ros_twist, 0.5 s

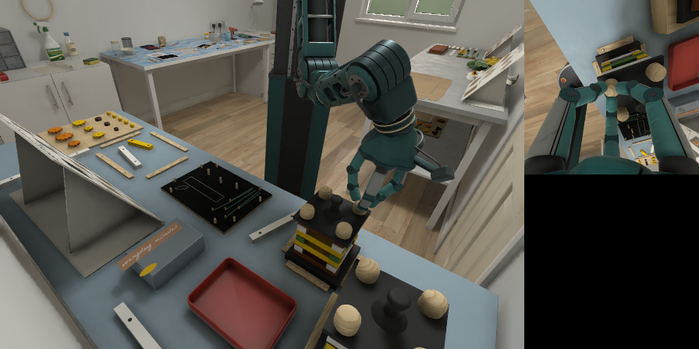R 466 188 163, 5 -12 -99, 29 -95 13, 16, tips 0 -16 154, 14 8 152, -14 8 154. Base. Camera 900 75 501, -80 -16 -58, -23 97 3

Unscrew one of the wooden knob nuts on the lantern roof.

twist: {linear: {x: 0.000, y: 0.001, z: 0.010}, angular: {x: 0.05, y: -0.20, z: -1.63}}
gripper: {position: 0.021}
thumb: {thumb_x: 0.000, thumb_y: -0.017, thumb_z: 0.000}
index: {index_x: 0.013, index_y: 0.008, index_z: 0.008}
middle: {middle_x: -0.025, middle_y: 0.015, middle_z: 0.009}
cmd_vel: {linear: {x: 0.000, y: 0.000}, angular: {z: 0.000}}
